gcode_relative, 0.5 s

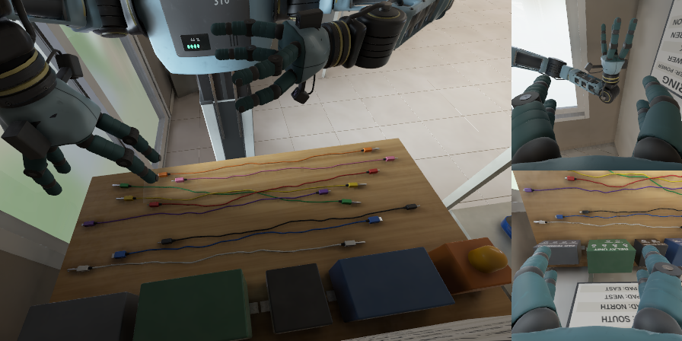R 521 -157 415, 0 0 -100, 0 100 0, 112, tips 19 -66 131, 19 66 131, -19 66 131, -19 -66 131. L 435 42 504, 17 -99 1, 99 17 0, 112, tips 19 66 131, 19 -66 131, -19 -66 131, -19 66 131. Base. Camera 741 42 674, -59 4 -81, 13 99 -4

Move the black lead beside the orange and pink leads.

T1 G91 G1 X-0.2 Y0.6 Z0.2
T2 G91 G1 X71.6 Y149.6 Z-187.1 A35.1 B60.7 C78.2 S111.7
